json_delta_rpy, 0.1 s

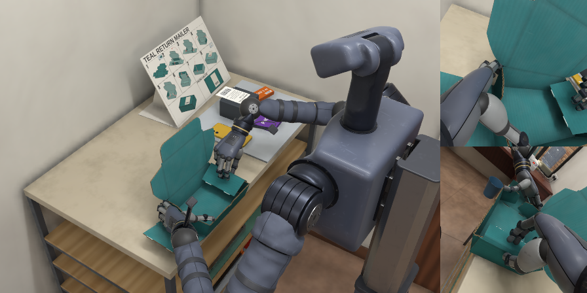R 455 -73 893, 0 16 -99, -3 99 16, 21, tips 17 29 124, 24 63 125, 7 67 125, -10 41 61, -21 40 55. L 460 110 874, 9 -86 -50, -99 -15 7, 96, tips 16 36 106, 21 -130 107, 4 -131 108, -12 -131 105, -31 -125 83. Base. Camera -254 873 1980, 48 -61 -64, -78 -62 0

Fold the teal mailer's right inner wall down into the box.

{"right": {"rotation": {"roll": -0.1, "pitch": 0.0, "yaw": 0.0}, "grip": 0.07}, "left": {"position": {"x": 0.4, "y": 0.1, "z": -0.3}}}
